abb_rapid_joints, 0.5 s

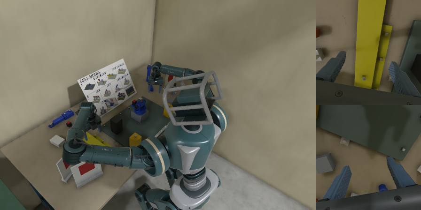R joints 105 31 -107 66 -74 87 -109, 580 -229 116, 0 0 -100, 62 78 0, 68. L joints 117 59 -119 99 -76 84 44, 458 325 94, -3 -1 -100, 15 -99 0, 82. Torso joints 291. Base. Camera -337 567 1029, 55 -51 -65, -62 -78 9
T_ROB_R: MoveAbsJ [105.4,31.3,-107.3,66.3,-74.5,87.2,-109.1], vmax, fine, tool0;
T_ROB_R: g_MoveTo 67.8;
T_ROB_L: MoveAbsJ [116.6,58.9,-118.7,99.0,-76.4,83.8,44.2], vmax, fine, tool0;
T_ROB_L: g_MoveTo 81.9;
Set_torso [291.4];
Set_base [0.0,0.0,0.0];

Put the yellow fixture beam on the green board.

T_ROB_L: MoveAbsJ [116.1,59.5,-122.1,100.5,-78.6,78.8,51.6], vmax, fine, tool0;
Set_base [0.0,-0.1,0.0];
